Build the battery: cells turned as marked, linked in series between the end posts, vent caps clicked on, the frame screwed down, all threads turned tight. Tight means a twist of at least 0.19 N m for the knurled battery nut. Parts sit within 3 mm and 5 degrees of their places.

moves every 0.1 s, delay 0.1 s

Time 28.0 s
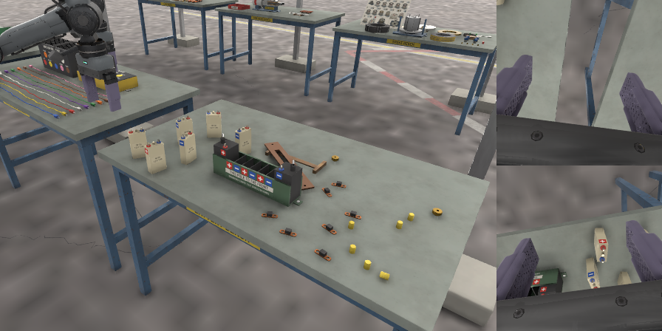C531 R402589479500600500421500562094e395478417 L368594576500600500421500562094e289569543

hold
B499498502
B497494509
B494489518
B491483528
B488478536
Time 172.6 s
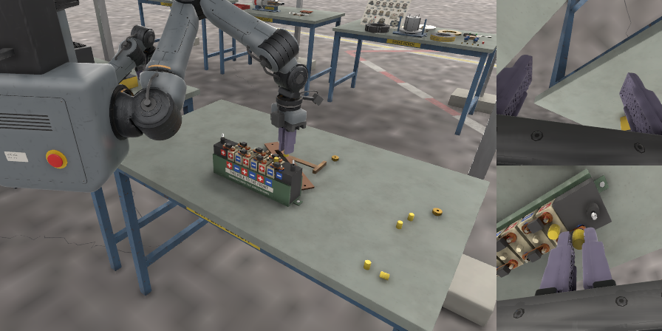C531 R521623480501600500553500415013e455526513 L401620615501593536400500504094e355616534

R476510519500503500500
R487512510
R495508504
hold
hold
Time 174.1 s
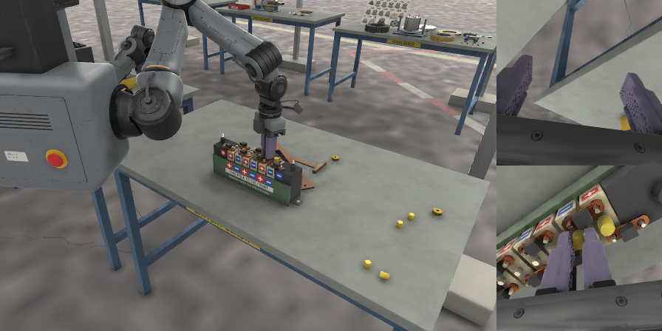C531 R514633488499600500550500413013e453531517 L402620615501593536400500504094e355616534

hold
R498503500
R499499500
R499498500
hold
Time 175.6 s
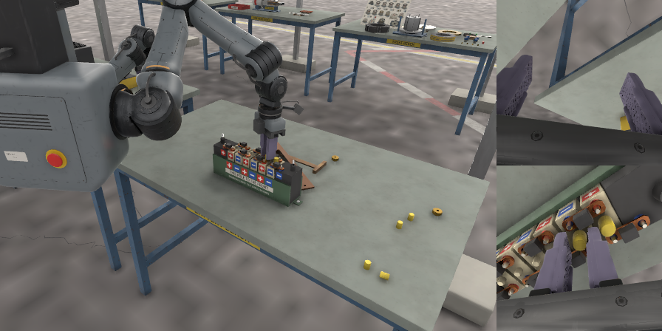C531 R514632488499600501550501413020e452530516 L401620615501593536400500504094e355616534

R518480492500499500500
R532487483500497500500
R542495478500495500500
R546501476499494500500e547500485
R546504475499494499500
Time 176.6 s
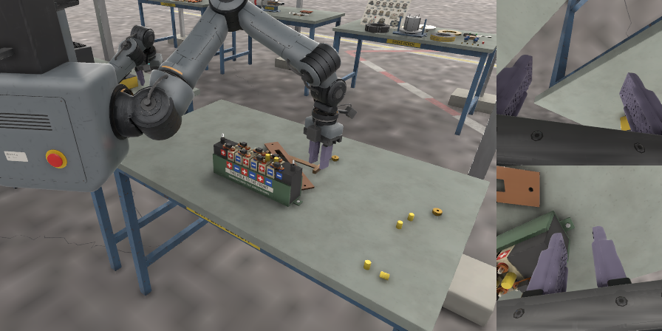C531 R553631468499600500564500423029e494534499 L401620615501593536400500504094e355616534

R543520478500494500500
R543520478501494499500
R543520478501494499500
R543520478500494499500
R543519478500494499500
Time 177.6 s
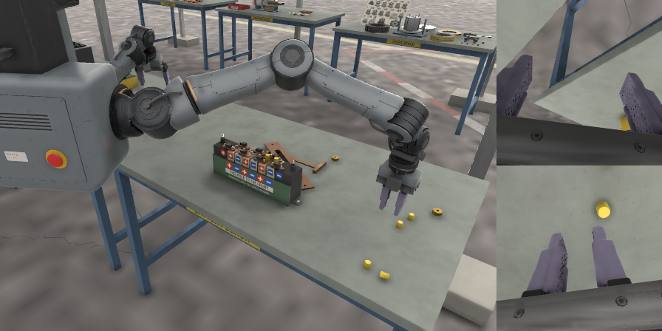C531 R597651444499600500578501438029e525559461 L401620615501593536400500504094e355616534

R511504497
hold
hold
hold
R502506502
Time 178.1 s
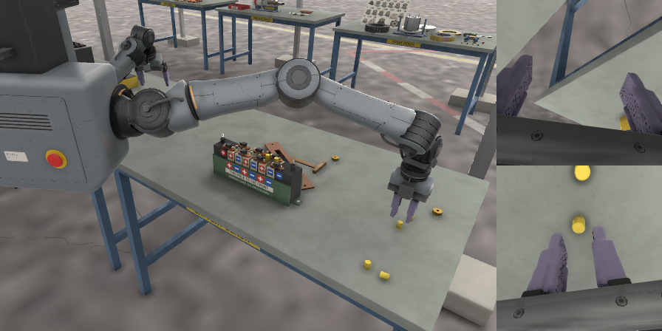C531 R602653442500600500579500438029e527565454 L401620615501593536400500504094e355616534

R503513503
R502515503
R501513501
R501507500
hold
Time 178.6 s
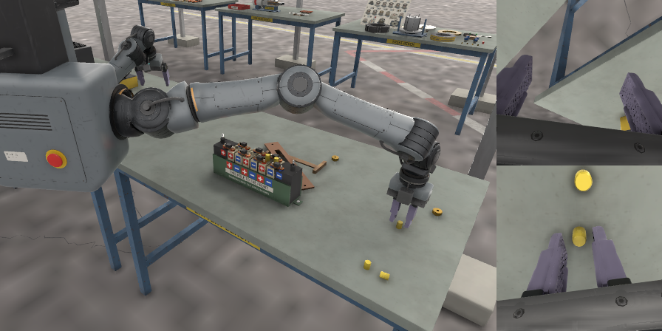C531 R603659443500600500579500438029e528570453 L401620615501593536400500504094e355616534

hold
R500500501500500500471
hold
R500501500
hold
hold
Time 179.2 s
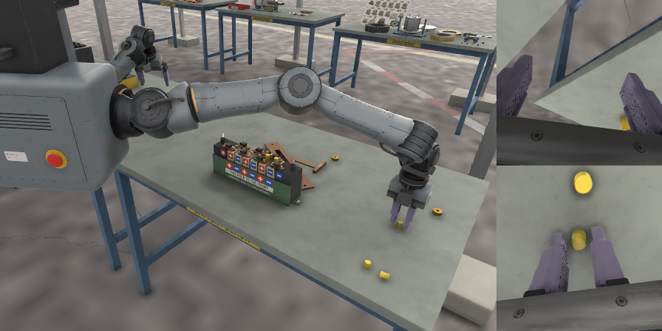C531 R603660443500600500579500438014e528570453 L401620615501593536400500504094e355616534

hold
hold
hold
R493491504
R484482508
R473478515500498500500
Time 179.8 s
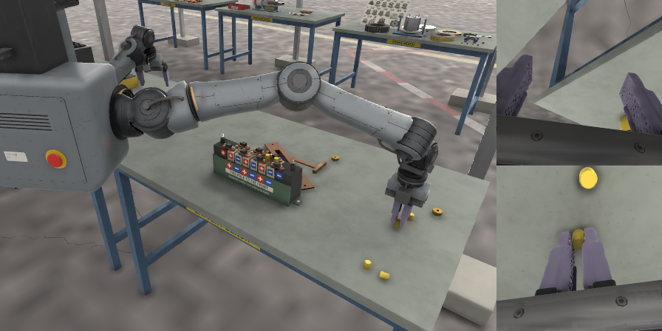C531 R600656445500600500579500438013e527564459 L401620615501593536400500504094e355616534

R461478520500496500500e480462550
R455477522500495500500
R454476523500495501500
R455476523500494501500
R455476522500494501500
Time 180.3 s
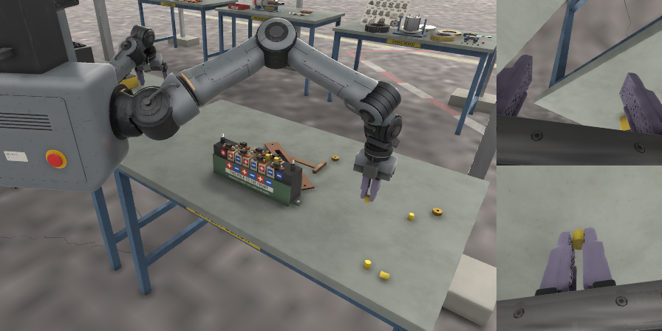C531 R579644455501600500583499444013e516549481 L401620615501593536400500504094e355616534

R455477522499494501500
R454477523499493501500
R455476523500493501500
R455476523500494501500
R455476522500494501500e455484523
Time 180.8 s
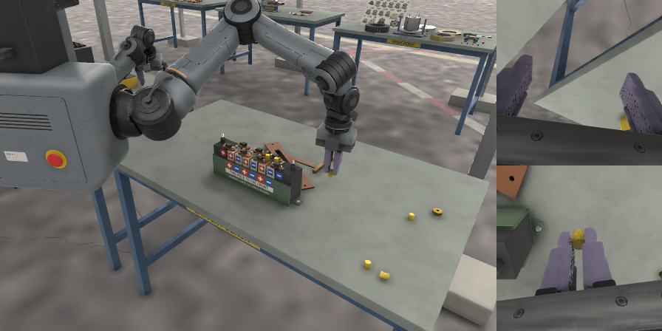C531 R555631467501600500589499455013e495539502 L401620615501593536400500504094e355616534

R455477523500494501500e453485520
R454482523500494501500e452490520
R452489524500493501500e451495521
R451497524499493501500e450501520
R451503524499494501500
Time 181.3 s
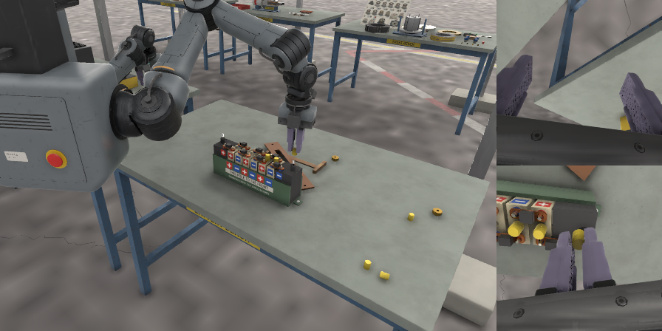C531 R527622481501600500594499467013e463534517 L401620615501593536400500504094e355616534

R453507524500495501500
R457507522500496501500
R469509515
R483511508
R494507503
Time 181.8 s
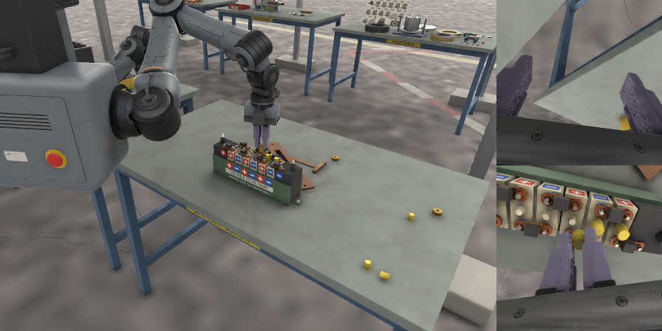C531 R507627491500600499596500472013e443539523 L401620615501593536400500504094e355616534

R499502501
hold
hold
R501504503
R502508506
R502509505
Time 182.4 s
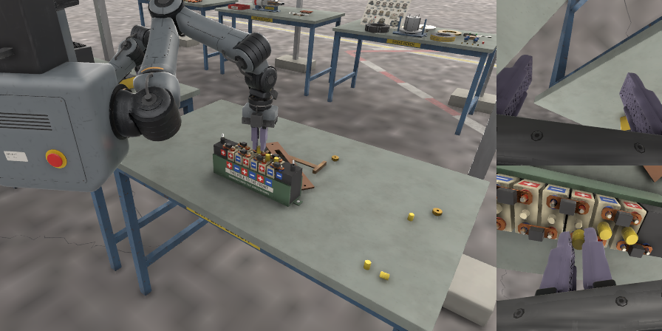C531 R507629492500600499596500472013e443540524 L401620615501593536400500504094e355616534

R501509502
R500508500
R500508500
R500508500
R500509500
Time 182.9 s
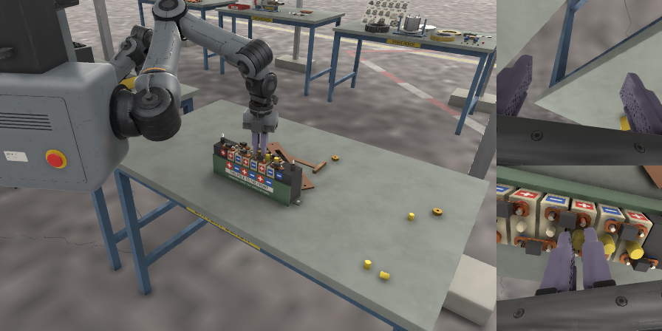C531 R508633493500600499596500472013e444542525 L401620615501593536400500504094e355616534

R500509500
hold
R500504500
R500500500
hold
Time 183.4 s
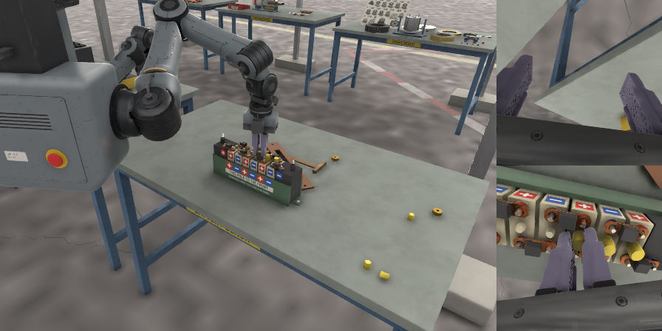C531 R508633493500600499596500472013e444543525 L401620615501593536400500504094e355616534

hold
hold
hold
R500499500499500500510
R500499500499500500507
R500499500500500500500
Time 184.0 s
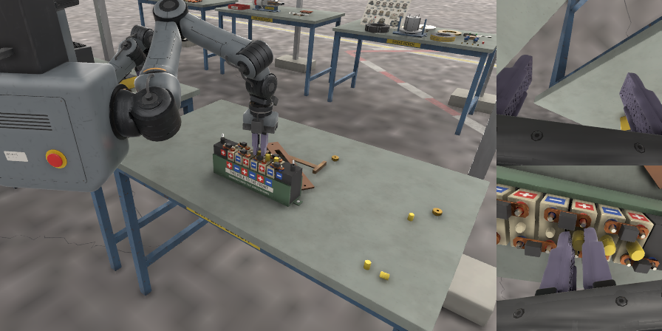C531 R507633493500600499596500472013e444543525 L401620615501593536400500504094e355616534

hold
hold
R500500500
R500494500500500500509e498493496
R501483499
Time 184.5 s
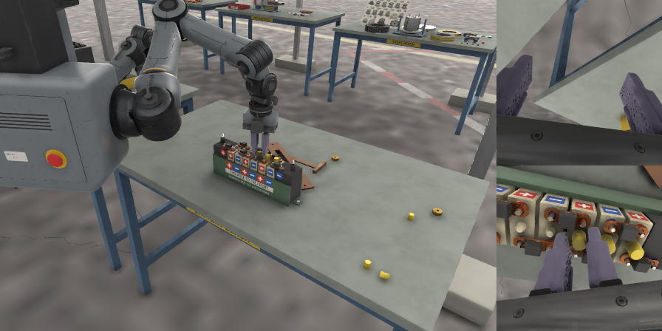C531 R507633493500600499596500472020e444541525 L401620615501593536400500504094e355616534

R510477496
R526479490500502500500e521475483
R539487484500503500500e538476481
R546498481500504500500e549490486
R549505480500505500500e553500488
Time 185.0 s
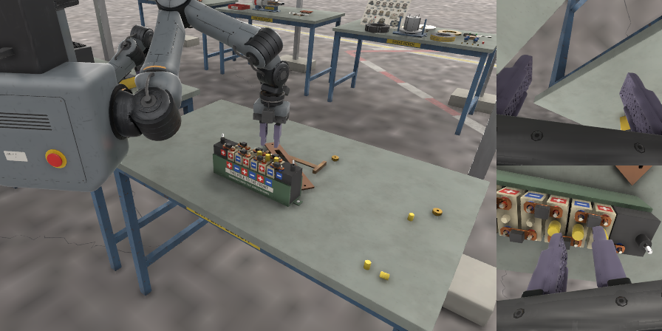C531 R520624488500600499595500469029e458532517 L401620615501593536400500504094e355616534

R549505480500506500500e552502484
R549506480500506500500e549503482
R549510480500506499500e548505480
R548514481500506499500
R547516482500505499500
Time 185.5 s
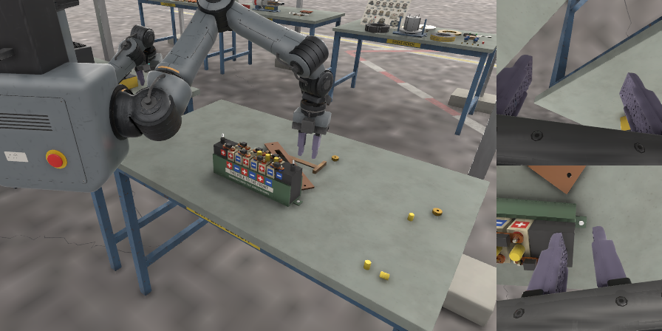C531 R547628477499600499591500459029e486534507 L401620615501593536400500504094e355616534

R546517482500505499500
R546518481501506499500
R547518481501506499500
R547518481500505499500
R547517482500505499500
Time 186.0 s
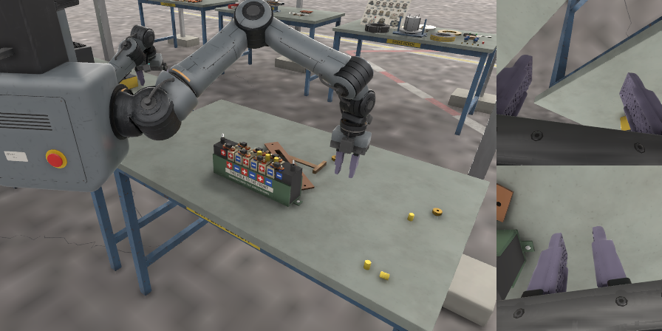C531 R570637468499600500587500450029e504541494 L401620615501593536400500504094e355616534

R547517482500506499500
R547518482500506499500
R548518481501506499500
R546517482501505499500
R545516483500503499500e520545442
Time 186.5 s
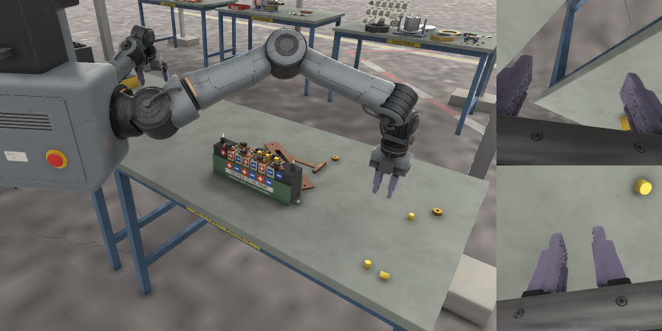C531 R598647456499600500580500440029e525560462 L401620615501593536400500504094e355616534

R538514486500502499500e513545453
R527510491
R516505495
R507501498
hold
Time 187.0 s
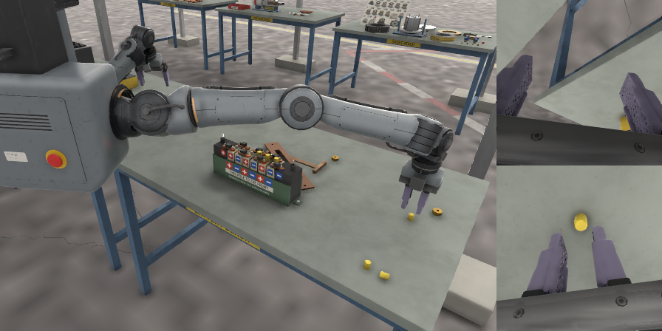C531 R613653450500600500579500438029e529578447 L401620615501593536400500504094e355616534

R501500500500500500500
hold
hold
R502507503
R503514505
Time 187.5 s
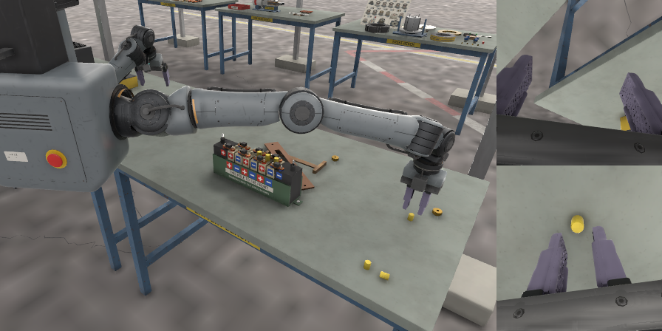C531 R614653450500600500579500438029e529579447 L401620615501593536400500504094e355616534

R502516503
R501513501
R500508500
hold
hold
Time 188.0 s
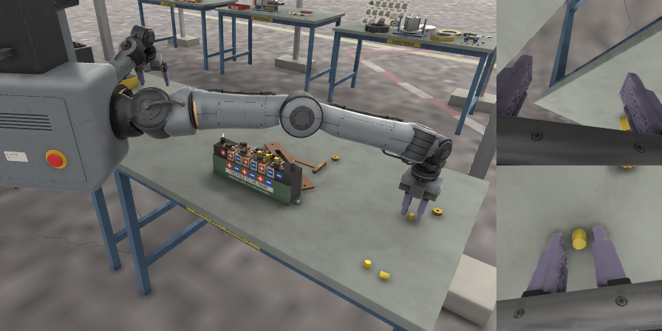C531 R614660452500600500579500438029e529581448 L401620615501593536400500504094e355616534

R501500500500500500471
R500500500
hold
hold
hold
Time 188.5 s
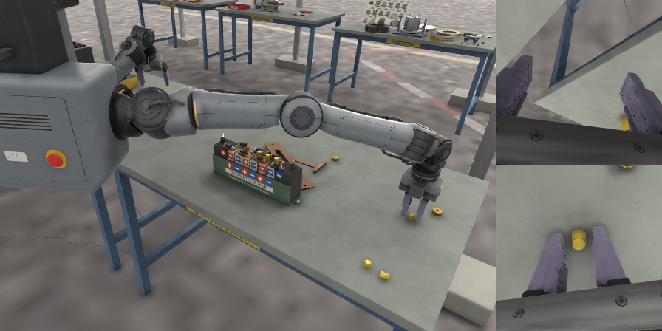C531 R614660452500600500579500438023e529581448 L401620615501593536400500504094e355616534

hold
hold
hold
R493493504
R484485508
R473481511500501500500e495457529
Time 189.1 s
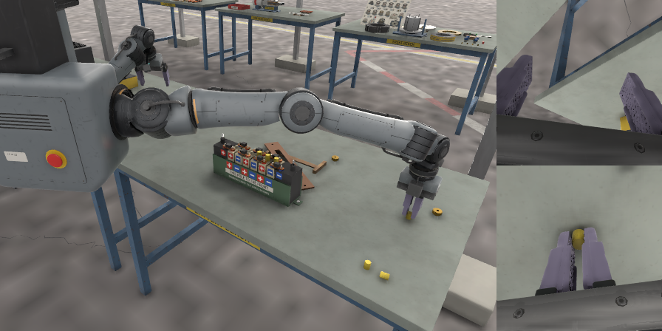C531 R611657453500600500579500439013e529575451 L401620615501593536400500504094e355616534

R463483514500502501500
R454483517500504501500
R451483519500505501500
R450482520500506501500
R450482519500506501500
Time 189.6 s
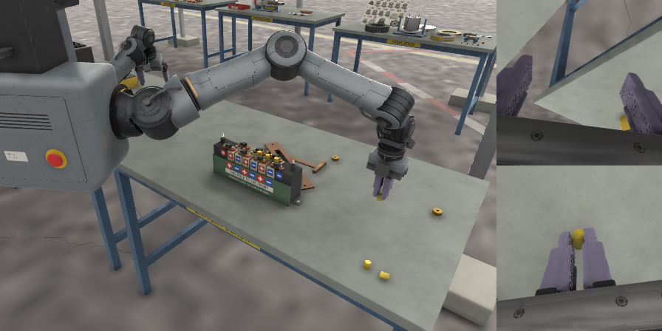C531 R588647462501600500574500432013e517551480 L401620615501593536400500504094e355616534

R450482519499505501500
R450482520499505501500e462474537
R450482520500505501500
R450483519500505501500
R450483519499506501500
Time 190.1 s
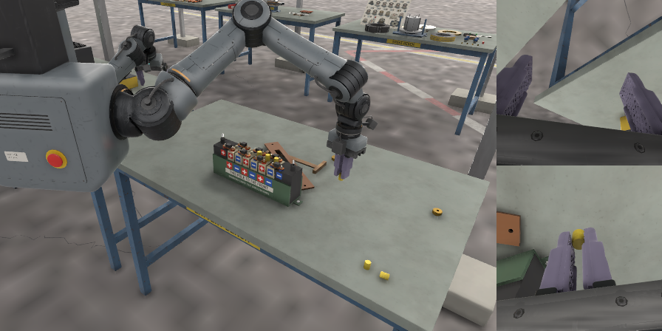C531 R561637473501600501566500425013e496538500 L401620615501593536400500504094e355616534

R450483520499506501500
R449483520500505501500
R449484519500505501500
R450486519499505501500e448486514
R449488520499505501500
